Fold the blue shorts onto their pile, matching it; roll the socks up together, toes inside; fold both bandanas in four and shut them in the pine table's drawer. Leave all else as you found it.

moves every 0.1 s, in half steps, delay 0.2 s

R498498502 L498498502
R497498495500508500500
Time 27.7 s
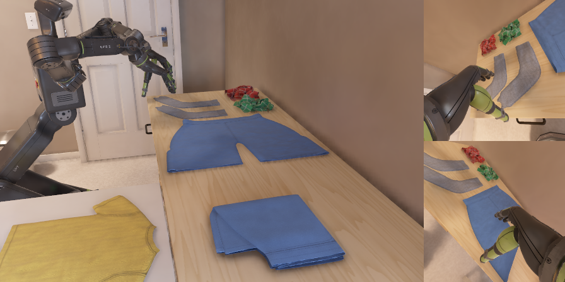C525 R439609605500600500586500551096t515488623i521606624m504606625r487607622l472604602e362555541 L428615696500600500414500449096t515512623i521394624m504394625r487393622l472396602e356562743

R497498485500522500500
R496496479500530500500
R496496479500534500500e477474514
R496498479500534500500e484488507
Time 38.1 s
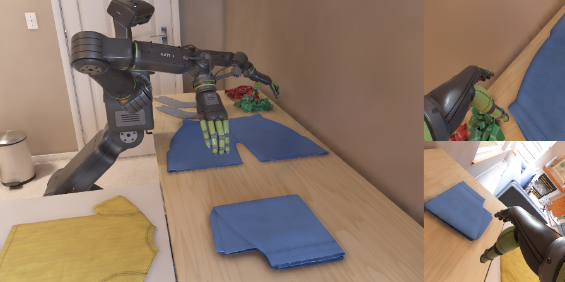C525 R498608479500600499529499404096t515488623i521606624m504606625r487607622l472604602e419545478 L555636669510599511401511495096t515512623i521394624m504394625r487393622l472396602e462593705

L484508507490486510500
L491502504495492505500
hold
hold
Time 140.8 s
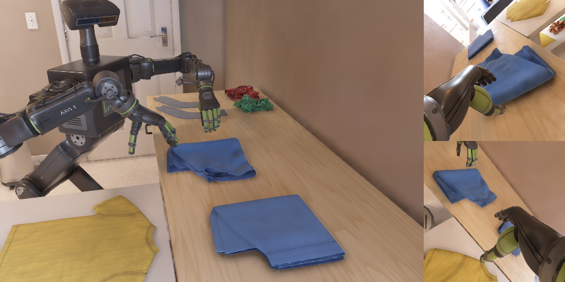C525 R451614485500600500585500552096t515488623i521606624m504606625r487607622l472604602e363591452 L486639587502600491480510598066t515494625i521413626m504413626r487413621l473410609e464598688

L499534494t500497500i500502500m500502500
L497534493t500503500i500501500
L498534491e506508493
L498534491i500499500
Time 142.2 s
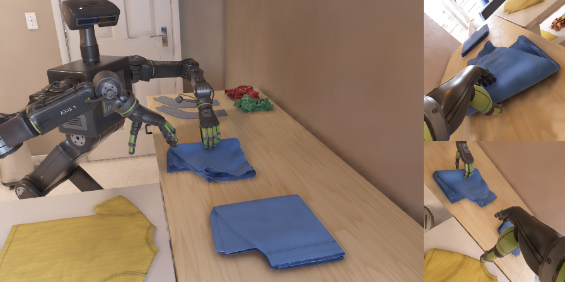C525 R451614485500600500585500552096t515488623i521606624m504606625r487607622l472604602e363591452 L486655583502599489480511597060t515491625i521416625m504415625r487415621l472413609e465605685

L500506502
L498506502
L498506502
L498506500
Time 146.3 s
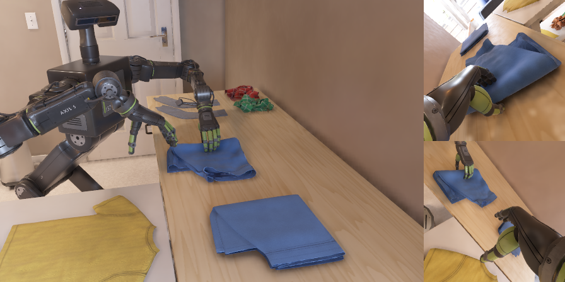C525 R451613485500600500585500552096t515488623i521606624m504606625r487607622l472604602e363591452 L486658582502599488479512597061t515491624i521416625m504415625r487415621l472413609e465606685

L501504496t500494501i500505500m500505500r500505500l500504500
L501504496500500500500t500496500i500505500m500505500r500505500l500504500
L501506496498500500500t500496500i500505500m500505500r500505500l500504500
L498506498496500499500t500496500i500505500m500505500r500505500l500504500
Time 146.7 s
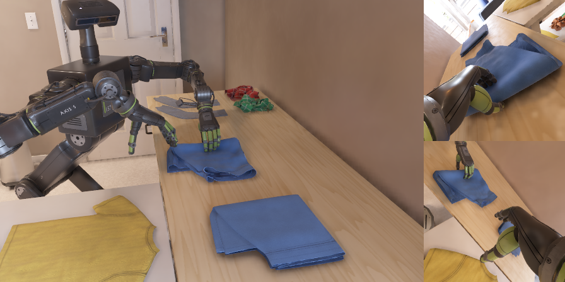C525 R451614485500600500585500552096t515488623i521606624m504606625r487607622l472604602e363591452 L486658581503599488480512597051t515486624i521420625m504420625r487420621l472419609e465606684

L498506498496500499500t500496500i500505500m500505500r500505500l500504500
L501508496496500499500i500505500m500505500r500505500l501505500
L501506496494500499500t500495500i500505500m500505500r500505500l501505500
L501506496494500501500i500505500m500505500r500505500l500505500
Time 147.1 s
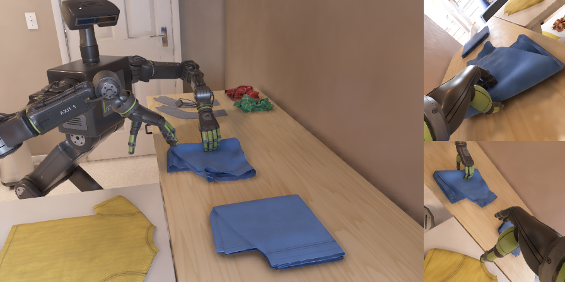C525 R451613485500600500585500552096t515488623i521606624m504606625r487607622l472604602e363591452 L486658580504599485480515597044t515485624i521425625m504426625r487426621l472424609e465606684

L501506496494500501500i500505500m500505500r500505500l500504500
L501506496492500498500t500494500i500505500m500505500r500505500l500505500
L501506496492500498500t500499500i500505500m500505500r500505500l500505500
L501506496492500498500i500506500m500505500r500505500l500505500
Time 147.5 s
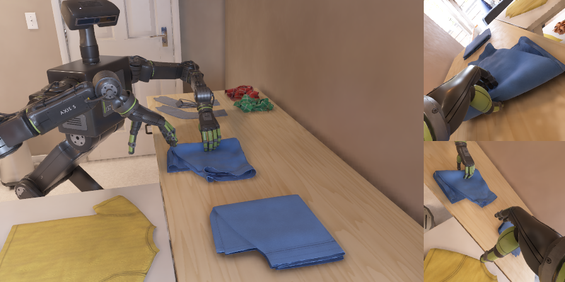C525 R451613485500600500585500552096t515488623i521606624m504606625r487607622l472604602e363591452 L486657579504598481481519596038t515484625i521431625m504431625r487432621l472430609e465607685

L501506496490500498500i500506500m500505500r500505500l500506500
L501506496490500498500i500506500m500505500r500505500l500506500
L501508496490500498500i500506500m500505500r500505500l500506500
L501506494490500500500i500506500m500506500r500505500l500506500
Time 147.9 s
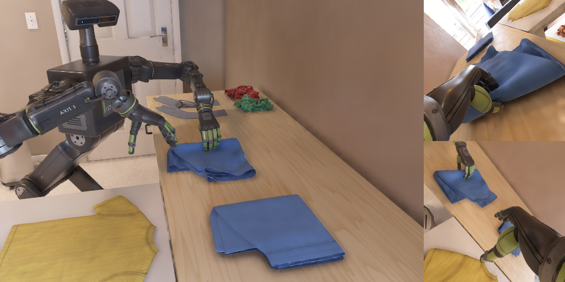C525 R451613485500600500585500552096t515488623i521606624m504606625r487607622l472604602e363591452 L487657578505597476481525595034t515486624i521437626m504436626r487438622l472437609e464608686

L501506494490500500500i500507500m500506500r500505500l500506500
L501506496488500498500i500507500m500506500r500505500l500506500
L501506496490500498500i500508499m500506499r500505500l500506500
L500506498i500508498m500507499r500506500l501505500
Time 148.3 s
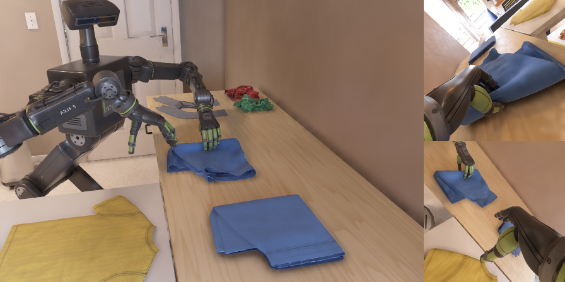C525 R451613485500600500585500552096t515488623i521606624m504606625r487607622l472604602e363591452 L487656577506595470481530593028t514486624i521444626m504443626r487445622l472445610e463608686

Li500507498m500506499r500506500
L500506500m500506500
Lt501489499i499503499m500501499
Lt502474496i498510496m501505497
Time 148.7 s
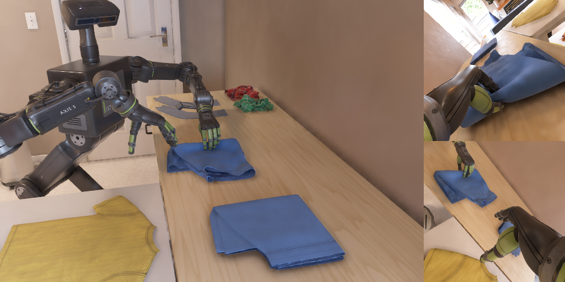C525 R451613485500600500585500552096t515488623i521606624m504606625r487607622l472604602e363591452 L487656577507594468482533593021t515486625i522451625m504450626r487452622l473451610e463609687

Lt503461489i498517492m501508495
Lt504461486i498520490m501510495
L500500502t504465486m501511495
Lt504465486
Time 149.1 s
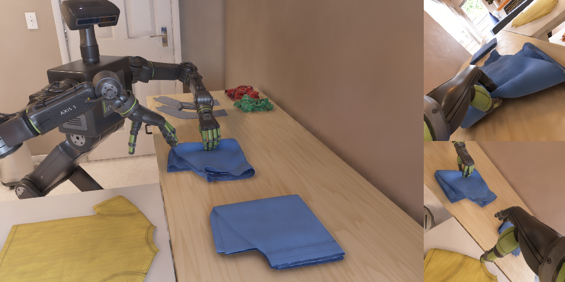C525 R451614485500600500585500552096t515488623i521606624m504606625r487607622l472604602e363591452 L487656576507594467482533592006t515473623i520453625m504452625r487452622l473451610e463609687

Lt504464486m501512495
Lt504463485
Lm502511494
hold
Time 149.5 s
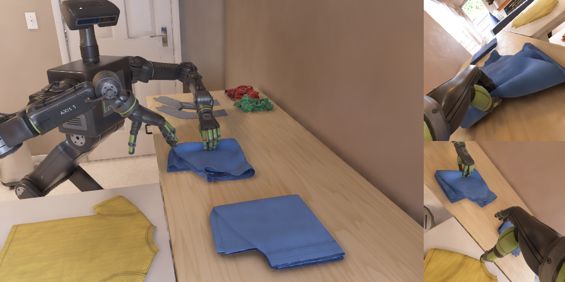C525 R451613485500600500585500552096t515488623i521606624m504606625r487607622l472604602e363591452 L487656576507594467482534592005t515472624i521452625m505452626r487452622l473451610e462609687

hold
hold
L501476496
L502454490498498500500
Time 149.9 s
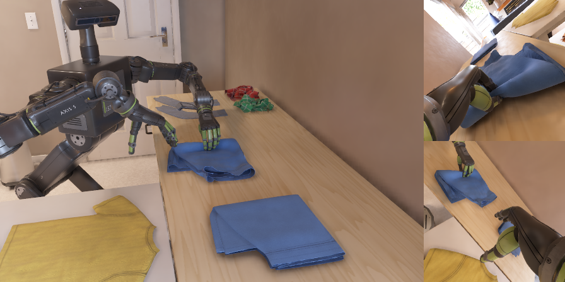C525 R451613485500600500585500552096t515488623i521606624m504606625r487607622l472604602e363591452 L487656576507594467482534592005t515472624i521452625m504452626r487452622l473451610e462609687

L503444484
L506442483
L506442483
L506444481498500502500
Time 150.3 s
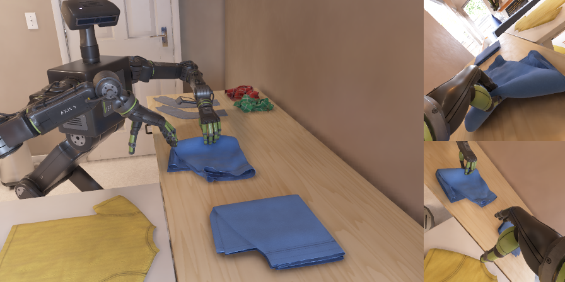C525 R451614485500600500585500552096t515488623i521606624m504606625r487607622l472604602e363591452 L488648574507594466481534592004t515471624i521452625m504452626r487452622l473451610e464607686

L507444477
L509446475498500500500
L508446473
L508448471498500500500
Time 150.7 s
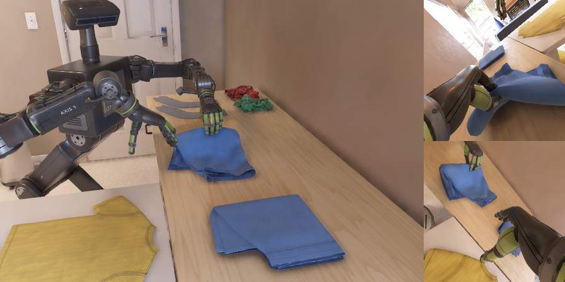C525 R451614485500600500585500552096t515488623i521606624m504606625r487607622l472604602e363591452 L489636569507594466481535592004t515471624i521452625m504452626r487452622l473451610e467604683

L510448469
L508450469e523478470
L508450469498498498500e520478472
L508452469e519482469
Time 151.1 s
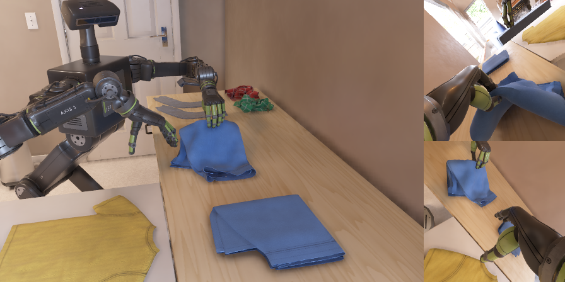C525 R451614485500600500585500552096t515488623i521606624m504606625r487607622l472604602e363591452 L491626563507593465481536591004t515471624i521452625m504452626r487452622l473451610e472601677

L510450471498500500500e519482467
Re502504498 L510450469e520478465
L508452469
L509446467
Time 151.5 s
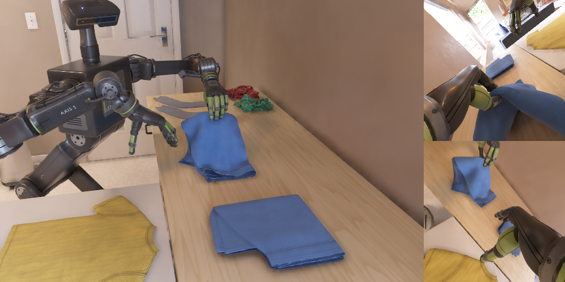C525 R451614485500600500585500552096t515488623i521606624m504606625r487607622l472604602e363591452 L494616556507593464481537591004t515471624i521451625m504452626r487452622l473451610e476597670

L508454469498500500500
L510454473
L505468485
hold
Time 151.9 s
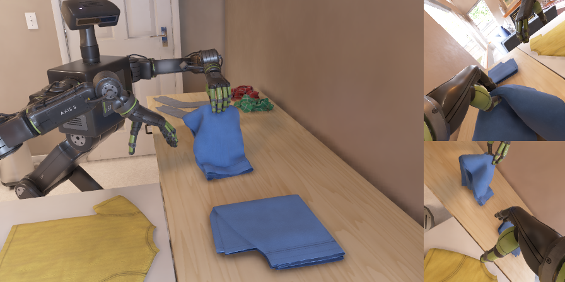C525 R451614485500600500585500552096t515488623i521606624m504606625r487607622l472604602e363591452 L496605548507593463481538591004t515471624i521451625m504452626r487452622l473451610e481592660

hold
hold
hold
hold
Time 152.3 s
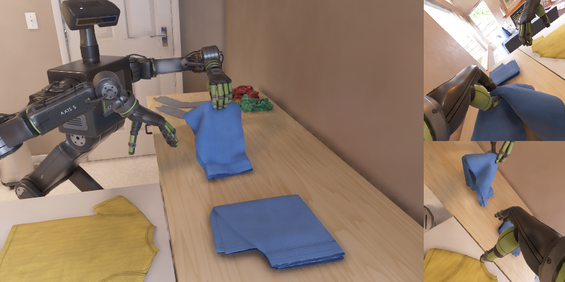C525 R451614485500600500585500552096t515488623i521606624m504606625r487607622l472604602e363591452 L496604547507593463481538591004t515471624i521451625m504452626r487452622l473451610e481591659

hold
hold
hold
hold
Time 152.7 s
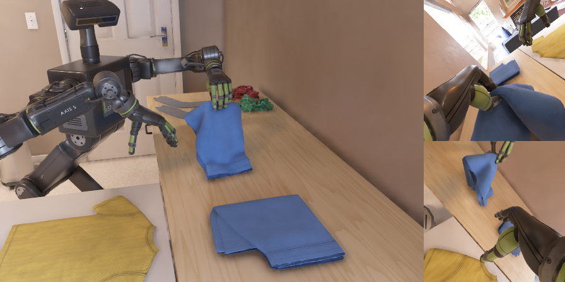C525 R451614485500600500585500552096t515488623i521606624m504606625r487607622l472604602e363591452 L496604547507593463481538591004t515471624i521451625m504452626r487452622l473451610e481591659

hold
hold
hold
hold
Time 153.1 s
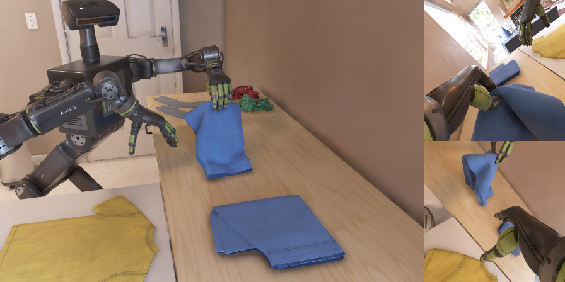C525 R451614485500600500585500552096t515488623i521606624m504606625r487607622l472604602e363591452 L496604547507593463481538591004t515471624i521451625m504452626r487452622l473451610e481591659

hold
hold
hold
hold
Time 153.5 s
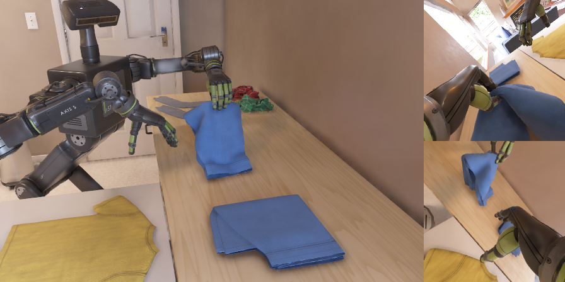C525 R451614485500600500585500552096t515488623i521606624m504606625r487607622l472604602e363591452 L496604547507593463481538591004t515471624i521451625m504452626r487452622l473451610e481591659

hold
hold
hold
hold
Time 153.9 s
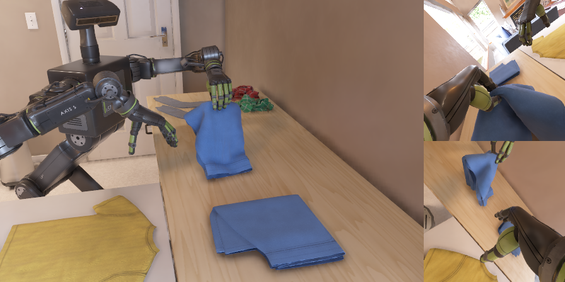C525 R451614485500600500585500552096t515488623i521606624m504606625r487607622l472604602e363591452 L496604547507593463481538591004t515471624i521451625m504452626r487452622l473451610e481591659

hold
hold
hold
hold
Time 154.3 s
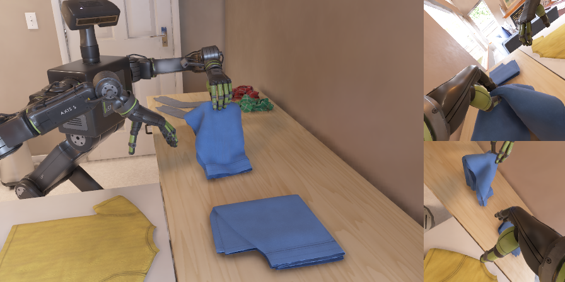C525 R451614485500600500585500552096t515488623i521606624m504606625r487607622l472604602e363591452 L496604547507593463481538591004t515471624i521451625m504452626r487452622l473451610e481591659

hold
hold
hold
hold
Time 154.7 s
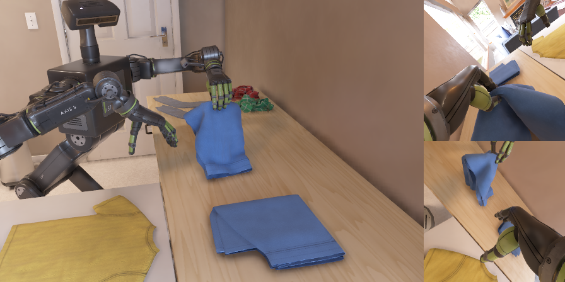C525 R451614485500600500585500552096t515488623i521606624m504606625r487607622l472604602e363591452 L496604547507593463481538591004t515471624i521451625m504452626r487452622l473451610e481591659

hold
hold
hold
hold
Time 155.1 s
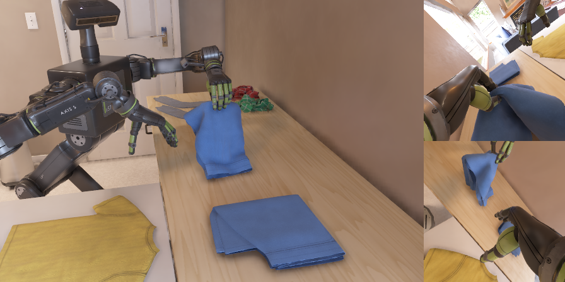C525 R451614485500600500585500552096t515488623i521606624m504606625r487607622l472604602e363591452 L496604547507593463481538591004t515471624i521451625m504452626r487452622l473451610e481591659

hold
hold
hold
hold
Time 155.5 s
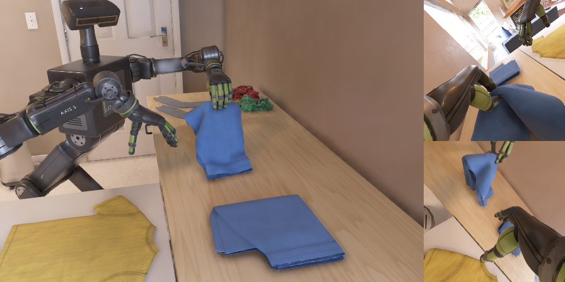C525 R451614485500600500585500552096t515488623i521606624m504606625r487607622l472604602e363591452 L496604547507593463481538591004t515471624i521451625m504452626r487452622l473451610e481591659

hold
hold
hold
hold
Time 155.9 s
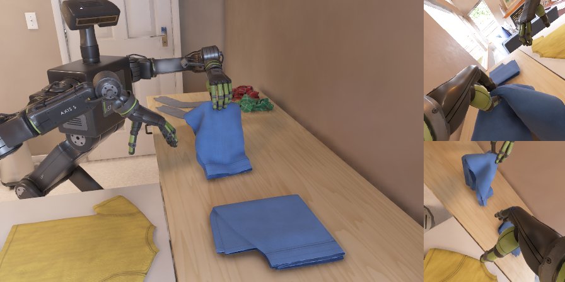C525 R451614485500600500585500552096t515488623i521606624m504606625r487607622l472604602e363591452 L496604547507593463481538591004t515471624i521451625m504452626r487452622l473451610e481591659

hold
hold
hold
hold
